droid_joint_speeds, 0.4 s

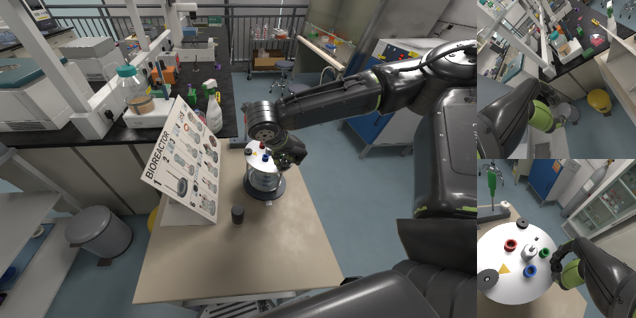R joints 116 39 -119 119 85 -104 153, 417 -245 186, 1 -1 -100, 19 -98 1, 15, tips 8 32 123, 25 58 124, 10 67 126, -10 43 56, -22 42 51. L joints 94 69 -42 102 82 -109 27, 426 387 424, 0 1 -100, -100 0 0, 32, tips 15 -23 124, 21 -71 125, 4 -70 125, -12 -71 121, -27 -72 109. Torso joints 462. Base. Head -15 46. Camera 104 -19 581, 67 -18 -72, -26 -97 0

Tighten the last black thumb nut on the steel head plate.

[0.01, -0.03, -0.01, -0.04, 0.08, -0.01, 0.08, 1.00, 0.005, -0.001, -0.001, 0.000, 0.000, 0.002, -0.002, -0.008, -0.005, 0.000, 0.000, 0.000, 0.000, 0.000, 0.000, 0.00, 0.01, 0.01, 0.01, 0.01, 0.00, 0.00, 0.67, 0.000, 0.000, 0.000, 0.000, 0.000, 0.000, 0.000, 0.000, 0.000, 0.000, 0.000, 0.000, 0.000, 0.000, 0.000, 0.000, 0.000, 0.000, 0.000, 0.00, 0.00]
